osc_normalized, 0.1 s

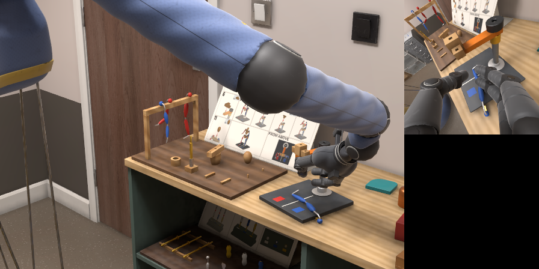R 663 -566 112, 40 68 -61, 63 -69 -36, 13, tips 0 -18 177, 15 16 178, -15 20 178. Base. Camera -769 -1289 825, 75 56 -35, 60 -80 -1

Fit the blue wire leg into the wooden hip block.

[-0.005, -0.005, 0.007, 0.000, 0.000, 0.000, 0.72, 0.000, 0.000, 0.000, 0.000, 0.000, 0.000, 0.000, -0.007, 0.000, 0.000, 0.000, 0.000]
